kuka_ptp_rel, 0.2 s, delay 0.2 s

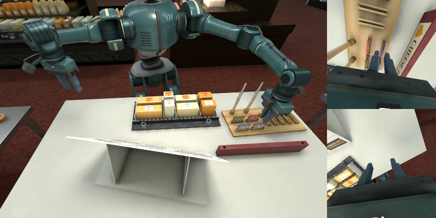R joints 110 95 -89 122 -80 109 -115, 300 -422 231, 0 1 -100, -60 -80 -1, 49. L joints 86 33 -89 47 88 -87 89, 614 332 96, -1 1 -100, 97 -25 -1, 16. Torso joints 418. Base. Camera 868 -210 595, -66 20 -73, 31 95 -2

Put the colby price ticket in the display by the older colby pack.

R: PTP_REL {A1 0.10, A2 -0.08, A3 0.12, A4 -0.02, A5 0.12, A6 0.18, A7 0.09}
L: PTP_REL {A1 0.34, A2 0.05, A3 -0.63, A4 0.06, A5 0.52, A6 0.14, A7 0.00}
SET_torso({t1 -1.0})
